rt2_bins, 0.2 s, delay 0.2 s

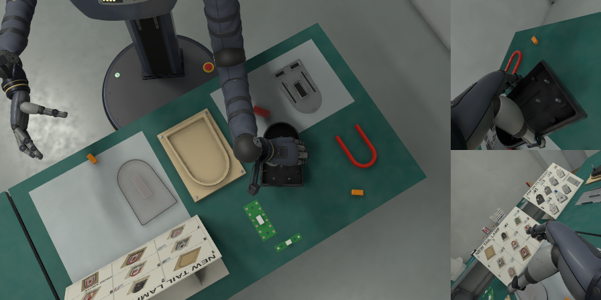R 410 -221 257, 54 83 -14, 84 -54 2, 96, tips 15 -12 123, 21 106 124, 4 106 125, -13 107 122, -28 104 102. L 484 379 73, -20 4 -98, -12 -99 -1, 96, tips 15 17 121, 21 -112 122, 4 -109 124, -12 -108 121, -28 -102 104. Base. Camera 807 186 1426, -26 2 -97, 9 100 0

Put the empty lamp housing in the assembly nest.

0 128 128 128 128 128 128 0 128 128 128 128 128 128 128 128 128 128 128 128 128 128 128 125 117 128 128 128 99 0 128 128 128 128 128 128 128 128 128 128 128 128 128 128 128 128 128 128
